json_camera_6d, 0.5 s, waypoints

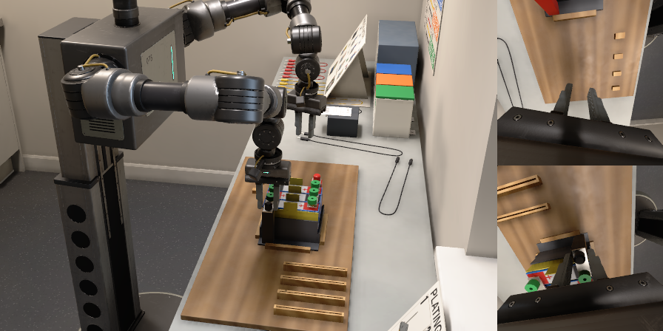R 50 100 1640, 1 88 47, -98 -8 17, 30. L 169 -101 1907, 0 88 47, -87 -23 44, 30. Base. Camera 1009, -1 -88 -48
{"right": {"position": [0.050, 0.100, 1.640], "rotation": [-0.183, 0.465, -0.866, -0.983, -0.079, 0.166], "gripper": 0.030}, "left": {"position": [0.169, -0.101, 1.907], "rotation": [-0.497, 0.412, -0.764, -0.868, -0.233, 0.439], "gripper": 0.030}, "base": [0.000, 0.000, 0.000]}

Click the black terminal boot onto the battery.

{"right": {"position": [0.052, 0.084, 1.613], "rotation": [-0.175, 0.472, -0.864, -0.985, -0.075, 0.158], "gripper": 0.030}, "left": {"position": [0.170, -0.100, 1.908], "rotation": [-0.497, 0.412, -0.764, -0.868, -0.233, 0.439], "gripper": 0.030}, "base": [0.000, 0.000, 0.000]}
